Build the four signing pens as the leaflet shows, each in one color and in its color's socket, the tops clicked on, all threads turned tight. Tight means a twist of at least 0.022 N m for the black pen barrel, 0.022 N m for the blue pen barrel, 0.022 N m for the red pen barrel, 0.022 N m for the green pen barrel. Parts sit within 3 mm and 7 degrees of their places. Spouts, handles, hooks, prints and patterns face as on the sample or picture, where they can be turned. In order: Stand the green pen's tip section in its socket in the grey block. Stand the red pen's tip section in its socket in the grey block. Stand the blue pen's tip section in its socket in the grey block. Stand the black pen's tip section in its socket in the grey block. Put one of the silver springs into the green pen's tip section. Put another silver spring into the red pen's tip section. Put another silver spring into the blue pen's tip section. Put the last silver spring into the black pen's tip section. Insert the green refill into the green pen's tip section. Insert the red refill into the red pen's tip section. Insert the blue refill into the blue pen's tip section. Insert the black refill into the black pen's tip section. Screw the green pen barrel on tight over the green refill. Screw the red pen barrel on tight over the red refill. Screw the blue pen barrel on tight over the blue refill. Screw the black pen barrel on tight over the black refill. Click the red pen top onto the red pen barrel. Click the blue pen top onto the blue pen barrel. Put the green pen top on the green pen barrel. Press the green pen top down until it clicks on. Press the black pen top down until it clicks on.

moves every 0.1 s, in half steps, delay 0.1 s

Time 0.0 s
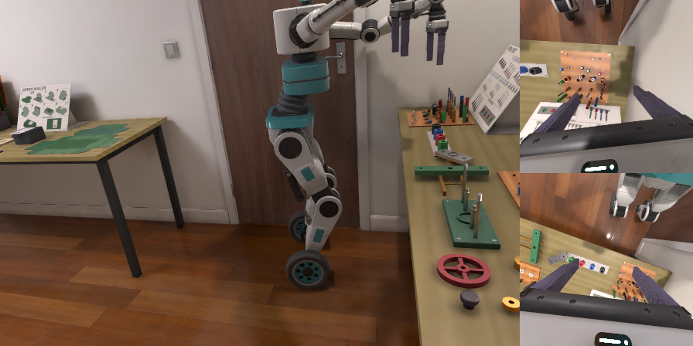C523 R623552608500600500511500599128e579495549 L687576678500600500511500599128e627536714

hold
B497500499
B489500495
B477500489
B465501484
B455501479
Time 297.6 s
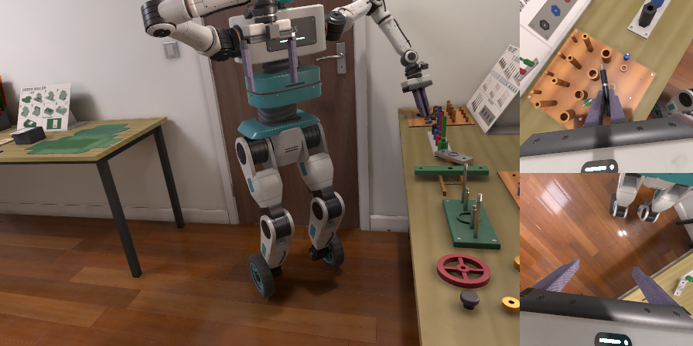C523 R503551527500600500591500541128e429495535 L671630656516591462407500462013e624506704

hold
hold
L500484500
L500464500
L498440500
L500428500502502500500
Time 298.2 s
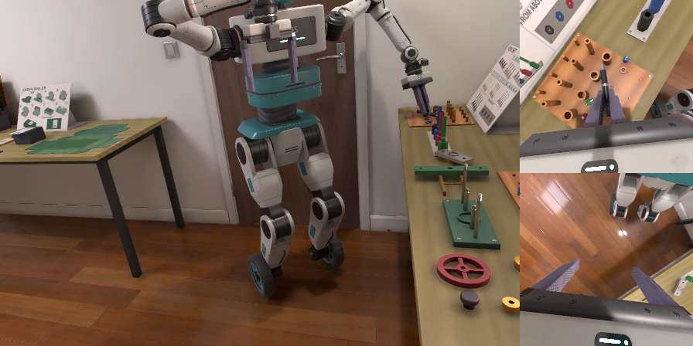C523 R503551527500600500591500541128e429495535 L671624656516591462407501462013e623503705

L499446494505510493500
L497470486507518484500
L498486480508524478500
L498490480510526476500
L498492480512526475500
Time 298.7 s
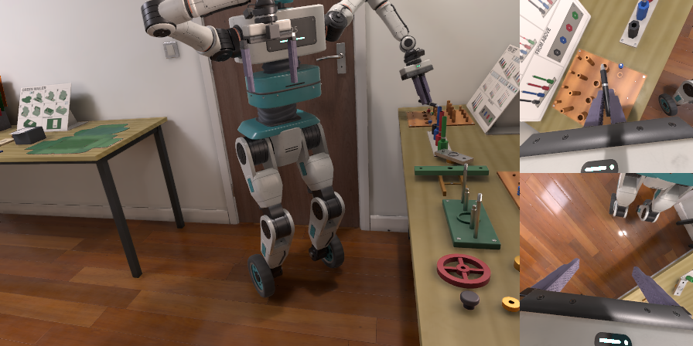C523 R503551527500600500591500541128e429495535 L670613652524591466404517479013e621489700

L498494480512526477500
L496494478512528477500
L496492478510528476500
L496492480510526476500
L498494480512526477500
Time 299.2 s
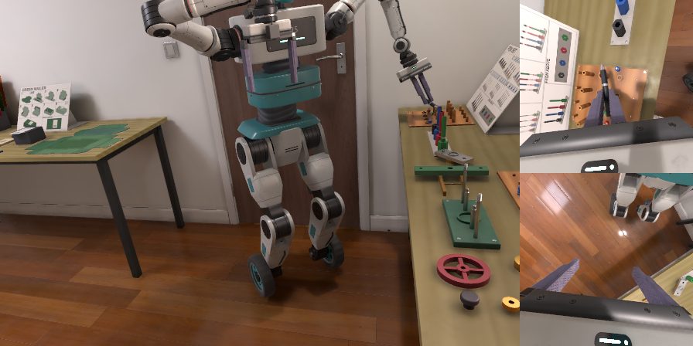C523 R503551527500600500591500541128e429495535 L670611647536588468408540507013e628480682

L498494480512526477500
L498492478512526475500
L496490478512526475500
L496492478512526477500
L496492478510526478500
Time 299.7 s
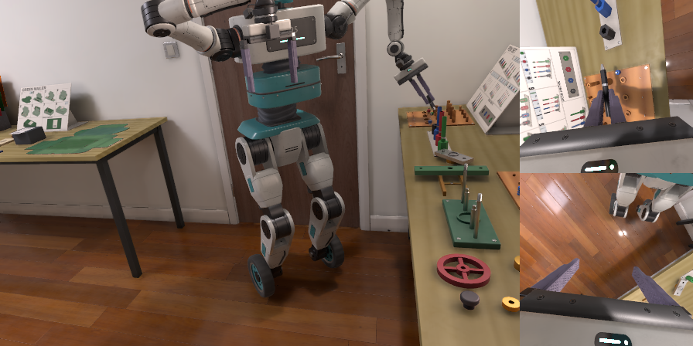C523 R503551527500600500591500541128e429495535 L669609641547583468424556534013e634478667

L498490478510526476500
L496490478512526475500
L496492476512526477500
L496492476510526478500
L496492478510528476500
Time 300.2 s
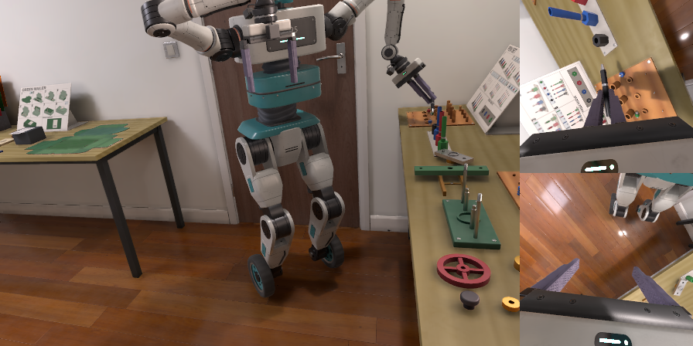C523 R503551527500600500591500541128e429495535 L668606634556575464449565556013e637481660

L496492478512528475500
L496490476512526477500
L495490474512526477500
L494492477510524478500
L495496487506514487500
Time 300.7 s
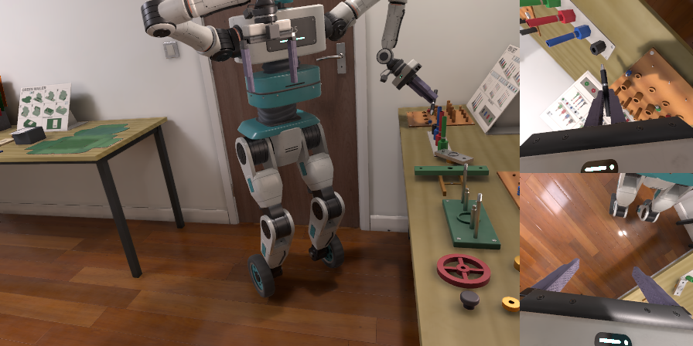C523 R503551527500600500591500541128e429495535 L667604628561567458478566572013e640485658

L499498496501506496500
hold
hold
hold
L498496488504510489500e506508489
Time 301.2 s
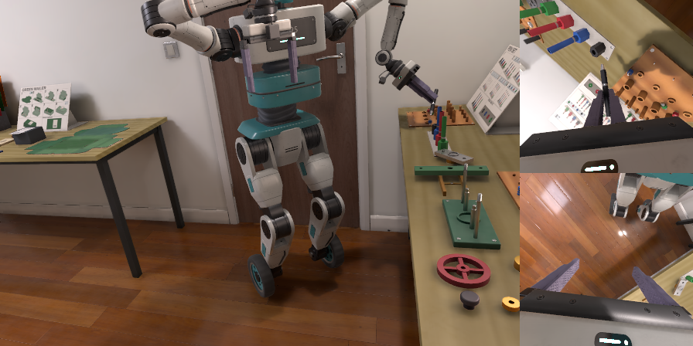C523 R503551527500600500591500541128e429495535 L666604628562565456484565574013e640487658

L496492478510522480500e508516488
L494492477512526475500e511518494
L493490475510526476500
L493490475512526475500
L493490475512528477500
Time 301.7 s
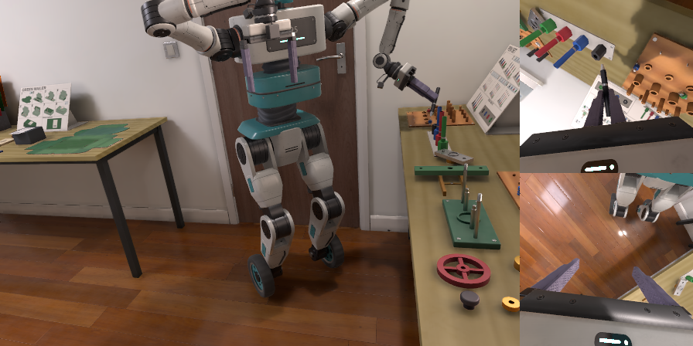C523 R503551527500600500591500541128e429495535 L665602622564557449511559580013e642490656

L493492475512528477500
L494492477512526475500
L492492477510526476500
L491490475510526478500
L491490475512526477500e503506483
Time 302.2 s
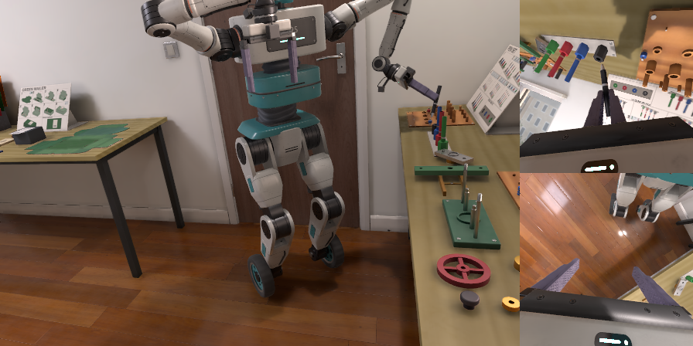C523 R503551527500600500591500541128e429495535 L663599615562549439544543579013e644494655

L491492475512526475500
L493492475512528475500
L491492475510528478500
L492492477512526477500
L492492477512526475500
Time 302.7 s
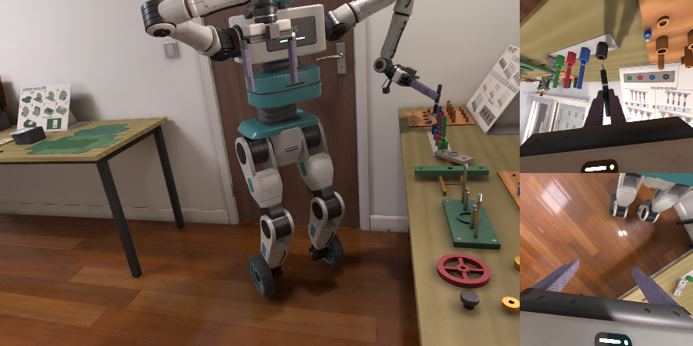C523 R503552527500600500591500541128e429495535 L661597608555544429570522568013e645496652

L491492475512526475500e500500476
L490496477510524478500
L493508483509520484500
L496518489506514489500e506518519
L497524496e507524539
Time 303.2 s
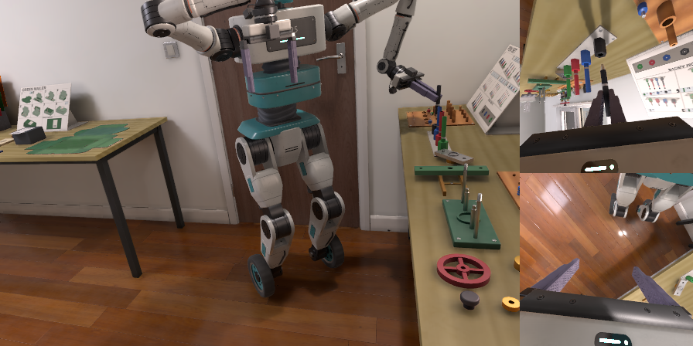C523 R503552527500600500591500541128e429495535 L659597603547541422585500552013e645496647

L498524500e507524535
L500514500
hold
hold
hold
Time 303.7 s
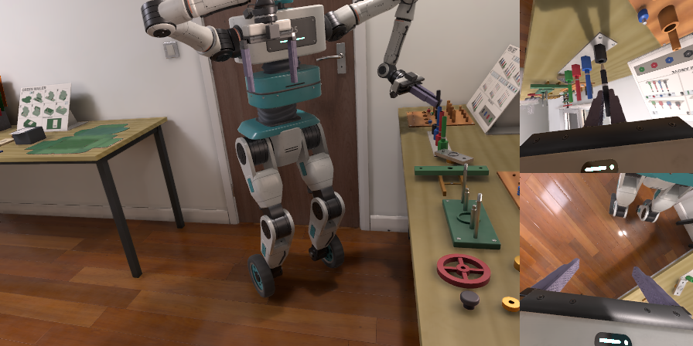C523 R503551527500600500591500541128e429495535 L659601602547541422586499551013e646501654

hold
L498504498
L498508498
L498514500
L498516500
L500518500
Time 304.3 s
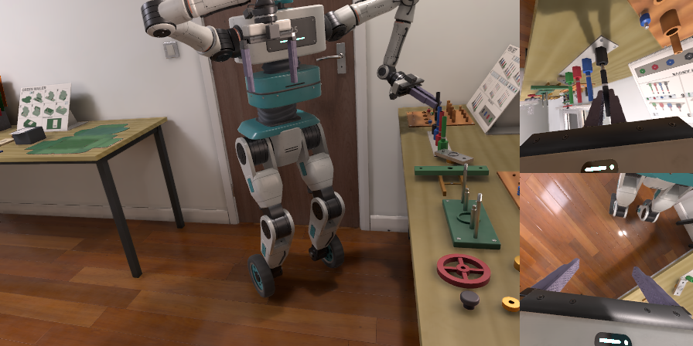C523 R503551527500600500591500541128e429495535 L658603602547541422586499551013e647503655

L500516500e502516522
L500510500e499514527
L500506500e498508523
hold
L500502500
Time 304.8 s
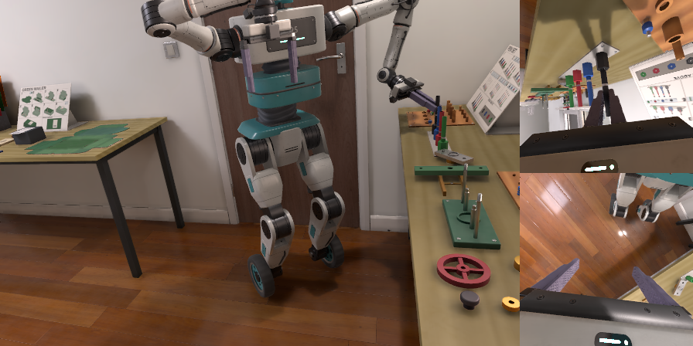C523 R503552527500600500591500541128e429495535 L658606602547541422586499551013e647507662

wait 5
L500502500
hold
L500502500
L500504500
L500506500
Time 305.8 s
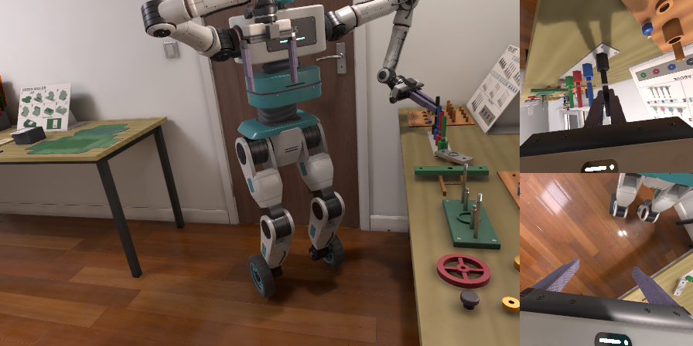C523 R503551527500600500591500541128e429495535 L658607602547541422586499551013e647507662

L500508500
L500508500
L500508500
L500510500
L500510500
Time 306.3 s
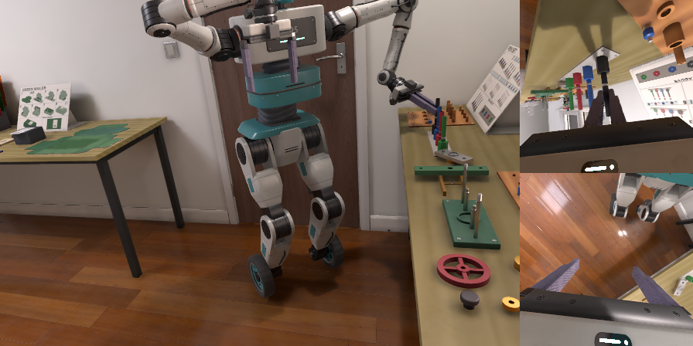C523 R503551527500600500591500541128e429495535 L658609602547541422586499551013e647510664

L500508500
L500508500
L500510500
L500510500
L500506500
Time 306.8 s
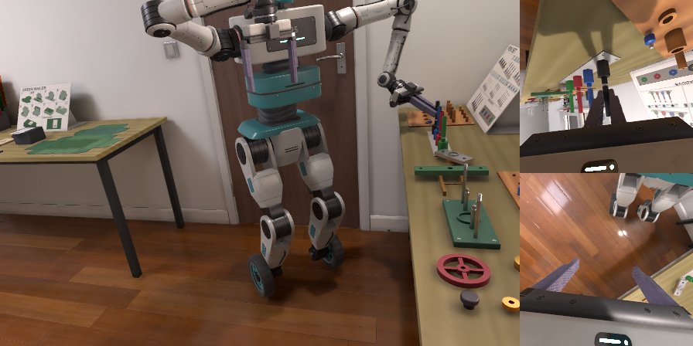C523 R503551527500600500591500541128e429495535 L658612602547541422586499551013e647513667

hold
hold
L500500500500500500510
hold
hold
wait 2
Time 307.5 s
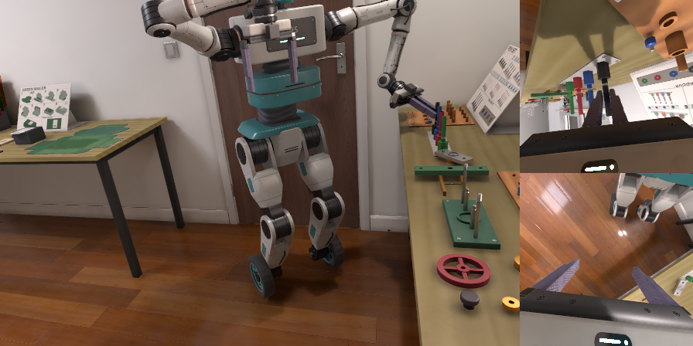C523 R503551527500600500591500541128e429495535 L658612602547541422586499551023e647513667

hold
hold
hold
hold
L500500500505500503500
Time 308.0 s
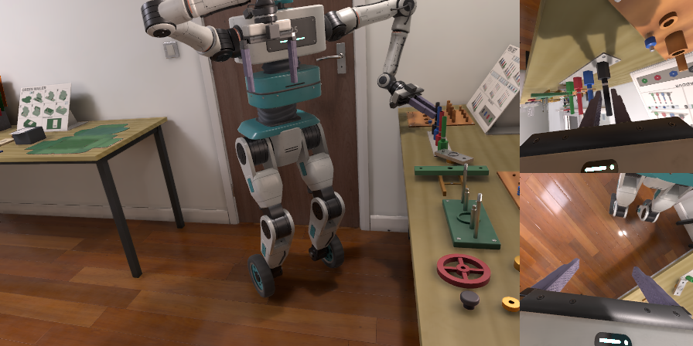C523 R503551527500600500591500541128e429495535 L658612602547541422586499551023e647513667

L500500500511500506500
L502498498518500511500
L502498498525500516500
L502496498530500517500e484418424
L500496500532500519500
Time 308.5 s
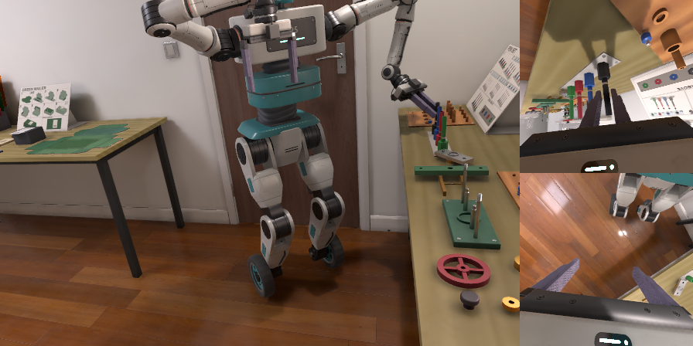C523 R503551527500600500591500541128e429495535 L659612602542557429586499551023e646502658

L500496500532500519500
L500494502532500519500
L500494500532500519500
L500494500532500519500
L498494502532500519500
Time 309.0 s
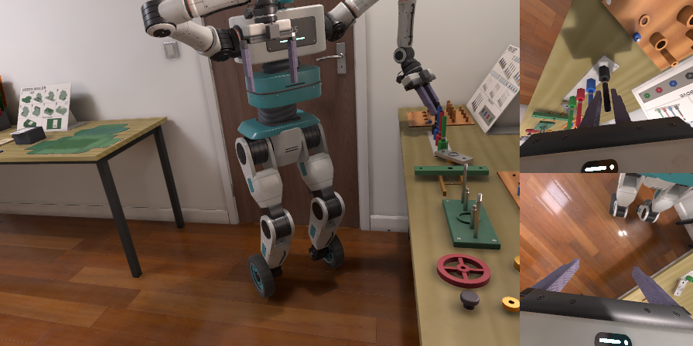C523 R503551527500600500591500541128e430495535 L659611602529582451586499550023e638482641

L498492502532500519500
L498492502532500519500
L498492502532500519500
L499492504532500520500
L499492504532500520500e517516525
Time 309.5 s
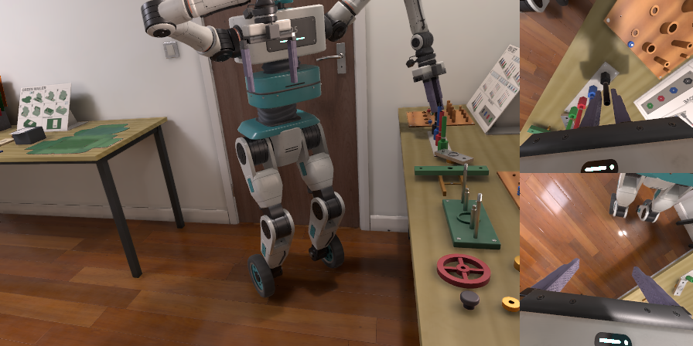C523 R503551527500600500591500541128e429495535 L659608602512597480586500551023e632474642

L497492505528500517500e520522519
L497492505523500514500e519524513
L499494504518500509500e514520508
L498496502511500506500
hold
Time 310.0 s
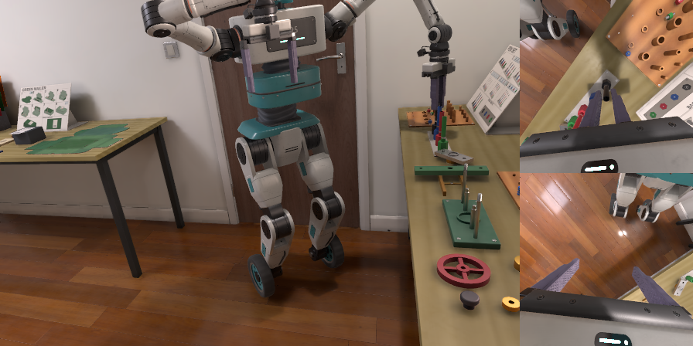C523 R503552527500600500591500541128e429495535 L658606603500600499586500551023e637479645

hold
hold
L500500500500500500488
hold
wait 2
L500500500500506500500
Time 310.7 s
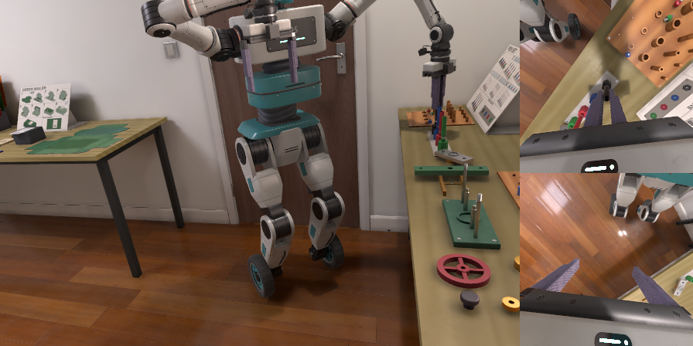C523 R503551527500600500591500541128e429495535 L658606603500600500586500551014e637480645

L502500502500544500500
L502500502500586500497
L502502500500606500506e517526538
L502502500500600500500
L500502500500562500500
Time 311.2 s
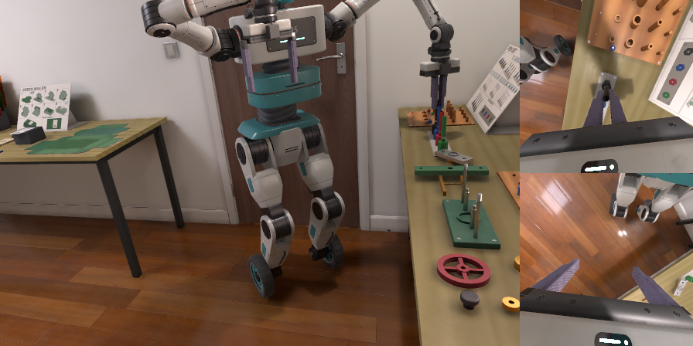C523 R503551527500600500591500541128e429495535 L658606603500600500600500500014e639484651

L500500500500522500500
L500500500500504500500
hold
L500500500500500500510
hold
hold
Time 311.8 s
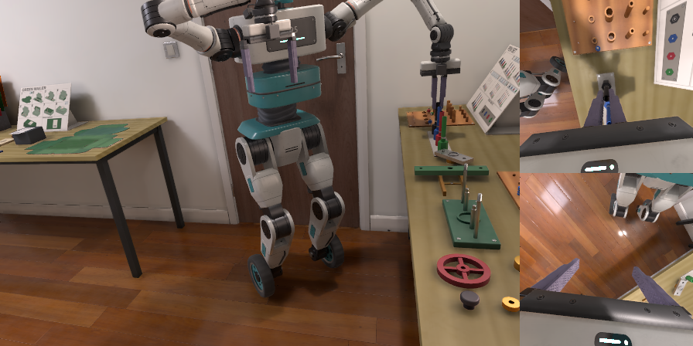C523 R503552527500600500591500541128e429495535 L658606603500600500596500472014e641486654

hold
hold
hold
L500484500
L500464500
L500446502500494500500e481470520
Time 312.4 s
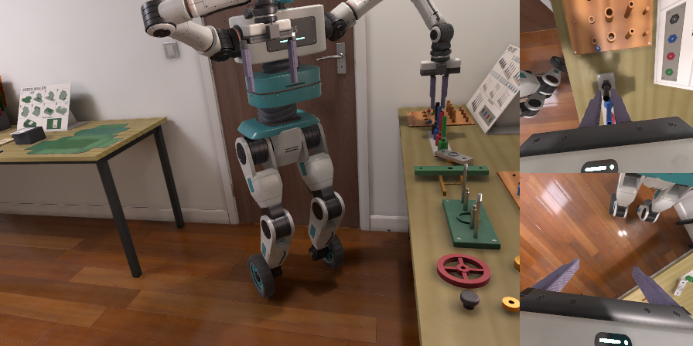C523 R503551527500600500591500541128e429495535 L659603603500600500596500472024e640484656

L502436510500488500500e476464523
L509446525500476500500e475468531
L514464542500466500500e478474535
L518482556500464502500e480480532
L521494559500464502500
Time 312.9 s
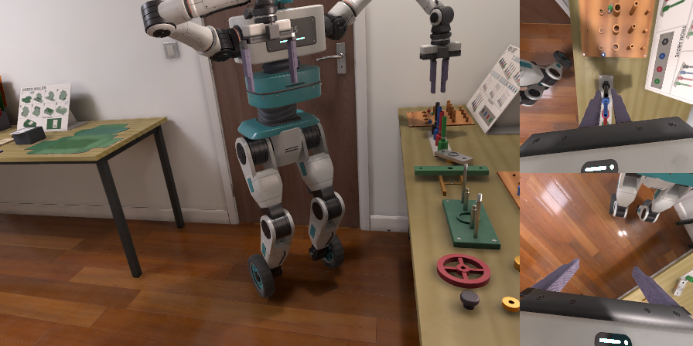C523 R503551527500600500591500541128e429495535 L661590610500600499600500492024e633476664

L521502561502462500500
L521506561502462500500
L521508559502462500500
L521510559500462500500
L521512559500462500500
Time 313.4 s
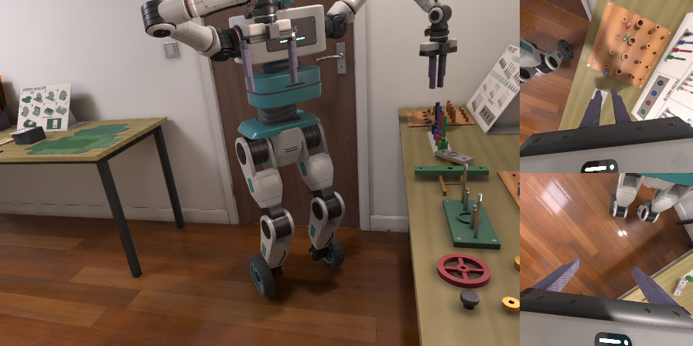C523 R503551527500600500591500541128e429495535 L666591625500600500597500525024e630475670

L521512561502464500500e494494509
L521512561502464500500e495494505
L521512559502462500500
L521514559500462500500
L521516559500462500500
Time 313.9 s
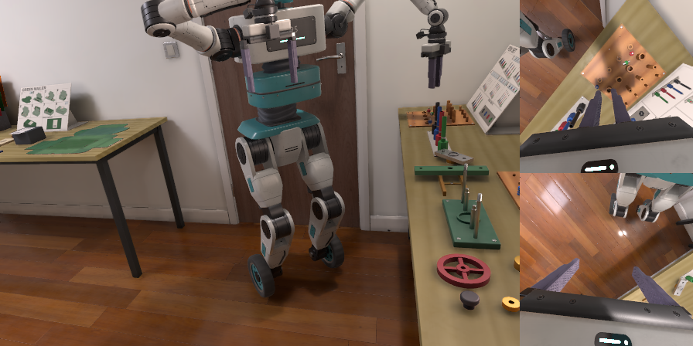C523 R503552527500600500591500541128e429495535 L671594641499600500582501557024e629474673

L521518557502464500500
L520522555502464500500
L518526556500462500500
L518528556500462498500
L518532552502462500500e509526517
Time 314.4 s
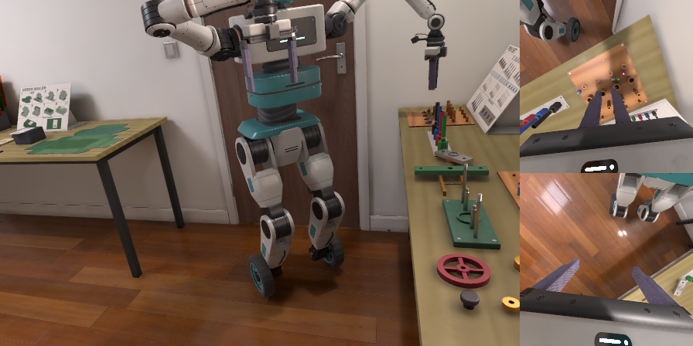C523 R503551527500600500591500541128e429495535 L677601659500600499553501585024e630479678

L517538548502462500500e515532514
L516546542500464500500e516534511
L513550536500464500500e517540513
L509554527502462500500e520544509
L507556517502464498500e520538498
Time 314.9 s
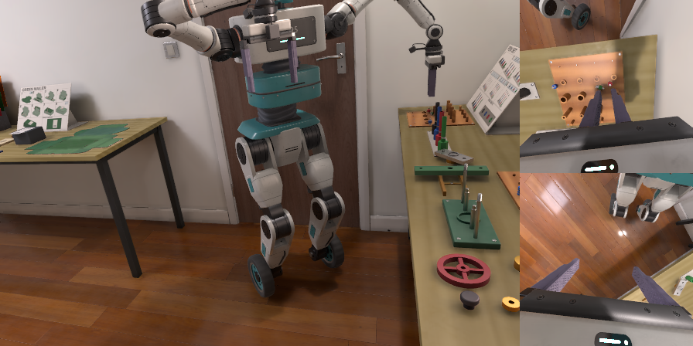C523 R503552527500600500591500541128e429495535 L681613670499600499520501598024e634490682

L504546509500476498500e519530492
L501530504500488500500e511518494
L500514502e506510497
Le502504500
L500500500
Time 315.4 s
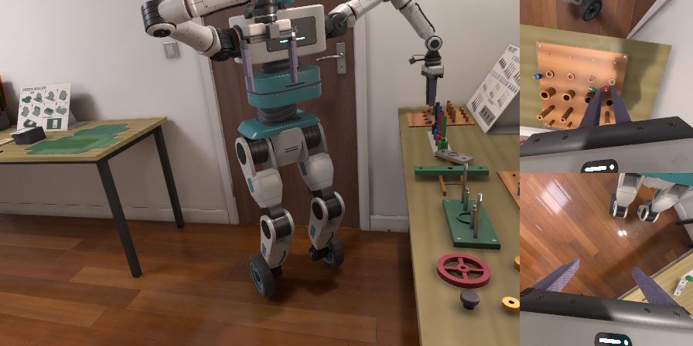C523 R503551527500600500591500541128e429495535 L682622672500600500504500600024e637495681

hold
hold
L500508500
L500516500
L500520500
L500518500
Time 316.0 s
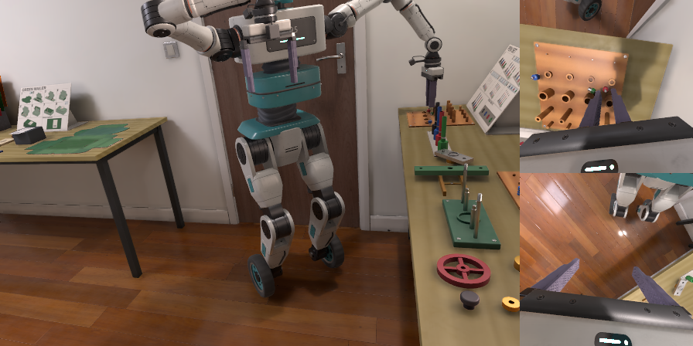C523 R503551527500600500591500541128e429495535 L682624672500600500505500600024e638497681

L500510500
hold
hold
L500500500500498500477
hold
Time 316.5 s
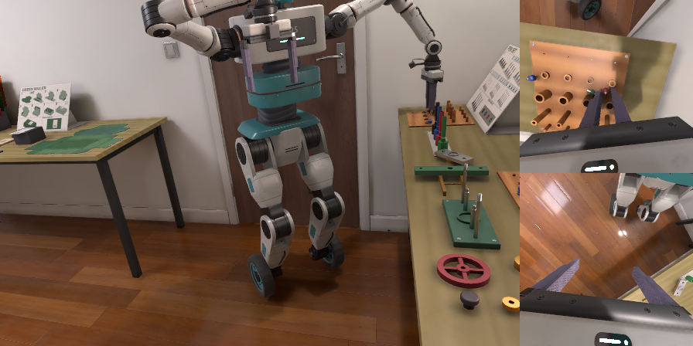C523 R503551527500600500591500541128e429495535 L682626672500600500504500600024e639498681

hold
hold
hold
hold
hold
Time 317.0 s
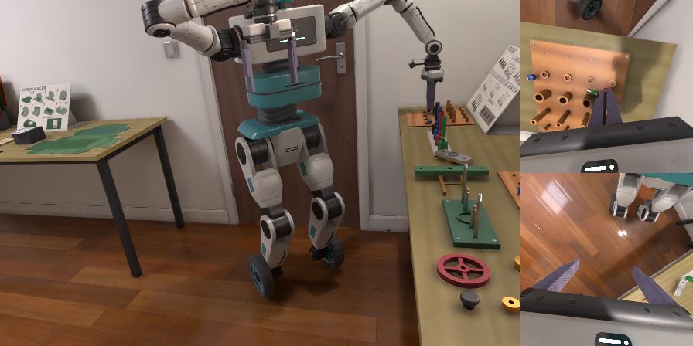C523 R503551527500600500591500541128e429495535 L682626672500600500504500600005e639498681

hold
L500484500
L500464498
L499434494
L495412487
L489404472e463438507
